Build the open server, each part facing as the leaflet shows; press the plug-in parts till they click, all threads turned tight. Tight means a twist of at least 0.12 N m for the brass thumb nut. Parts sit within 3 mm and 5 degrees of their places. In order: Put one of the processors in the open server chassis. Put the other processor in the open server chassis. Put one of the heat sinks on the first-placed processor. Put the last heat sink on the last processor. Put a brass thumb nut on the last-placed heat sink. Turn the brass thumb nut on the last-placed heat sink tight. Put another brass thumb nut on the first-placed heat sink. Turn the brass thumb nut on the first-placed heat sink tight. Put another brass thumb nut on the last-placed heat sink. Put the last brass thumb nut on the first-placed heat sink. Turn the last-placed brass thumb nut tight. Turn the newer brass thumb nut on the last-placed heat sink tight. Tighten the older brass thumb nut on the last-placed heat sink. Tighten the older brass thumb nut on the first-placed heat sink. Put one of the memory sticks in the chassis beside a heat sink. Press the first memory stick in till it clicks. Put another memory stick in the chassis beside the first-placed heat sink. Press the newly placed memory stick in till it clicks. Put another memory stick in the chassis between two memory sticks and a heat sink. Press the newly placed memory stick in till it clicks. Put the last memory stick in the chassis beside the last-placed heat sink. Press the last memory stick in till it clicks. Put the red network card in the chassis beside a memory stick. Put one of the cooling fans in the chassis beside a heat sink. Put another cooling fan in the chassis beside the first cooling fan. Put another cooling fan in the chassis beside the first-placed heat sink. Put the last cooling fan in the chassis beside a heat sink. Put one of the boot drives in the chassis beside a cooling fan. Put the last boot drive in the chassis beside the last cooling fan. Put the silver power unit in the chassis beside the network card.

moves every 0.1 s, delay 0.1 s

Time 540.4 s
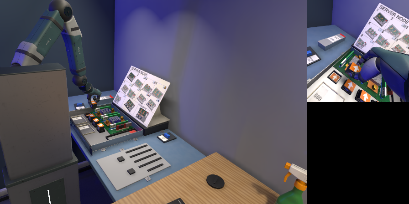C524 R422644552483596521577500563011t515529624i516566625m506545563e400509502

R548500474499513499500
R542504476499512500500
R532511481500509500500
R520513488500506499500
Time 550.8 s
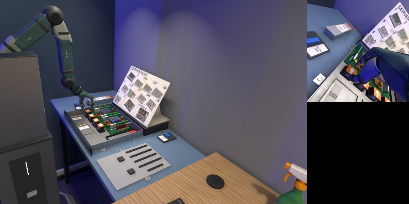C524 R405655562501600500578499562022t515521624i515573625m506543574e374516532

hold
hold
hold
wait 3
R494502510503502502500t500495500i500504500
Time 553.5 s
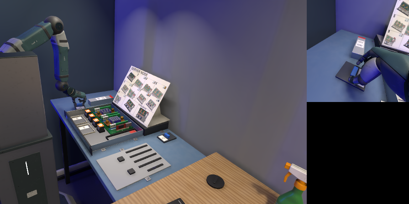C524 R382665594481590539589500545029t515516624i515577626m506543574e366531555

R500506500
R499508500
R500506500
hold
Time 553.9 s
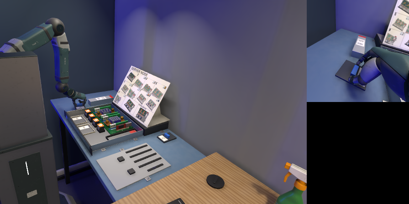C524 R381667595481590539589500545029t515516624i515577626m506543574e367534557

hold
hold
Rt500505500i500495500
hold
Rt500505500i500494500
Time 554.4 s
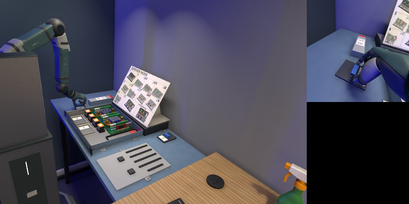C524 R382668595481590539589500545024t515520624i515574626m506543574e367534557

Rt500504500i500494500
Rt500504500i500494500
Rt500499500i500498500
Rt500509498i501490497m500500498
Rt502520495i503481494m500500497
Rt502527492i504475491m500500497
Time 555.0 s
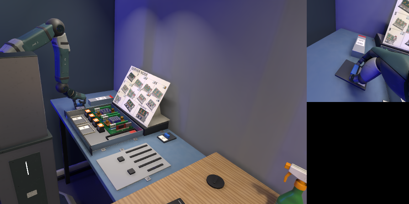C524 R382668595481590539589500545019t515522624i515568625m507543573e367534557

Ri503477492m500500497
R500498500t502526492i503476492m500500497
R500496500m500500497
R500488500m500500497
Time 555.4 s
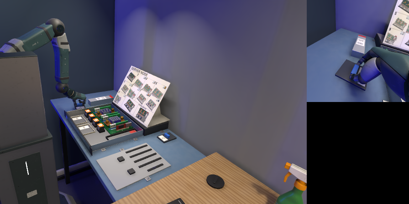C524 R382667595481590539589500545017t515523624i515568625m507544569e367533556

R499476500
R500467500m500500497
R500464499
R500472500i504475491m500500497
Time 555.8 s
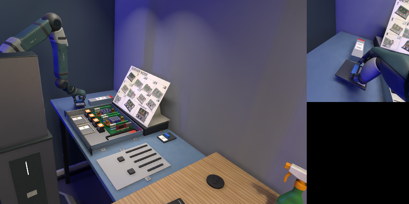C524 R382657594481590539589499545017t515524624i515568625m507544566e362521550

R499487501
R499497501
Rm500501499
hold
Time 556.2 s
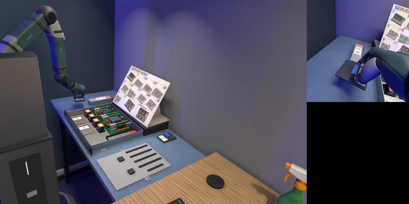C524 R381651595481590539589500545017t515524624i515568625m507544563e361518548

hold
hold
hold
B497500501
B489500504
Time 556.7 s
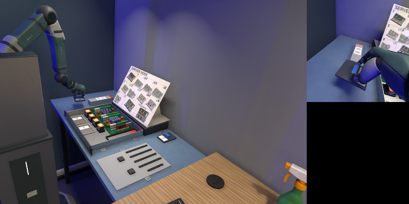C524 R381651595481590539589500545018t515524624i515568625m507545563e361518548

B477500510
B464499517
B453499522
B445499524
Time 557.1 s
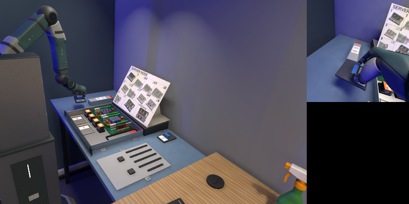C524 R385651587479590538588500548018t515524624i515568625m507545563e368518538

B440498525
B437498528
B435498526
B436498525
